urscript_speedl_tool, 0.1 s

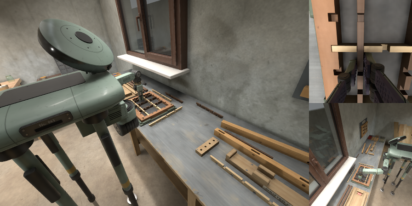R -214 643 1177, -1 100 1, 55 1 -84, 12. Base. Camera 672, -6 52 85, 99 12 0

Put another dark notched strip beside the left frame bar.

speedl(in_tool([0.000, 0.000, 0.000, 0.00, 0.00, 0.00]), a=5)
rq_move(204)
set_base([0.000, 0.000, 0.00])
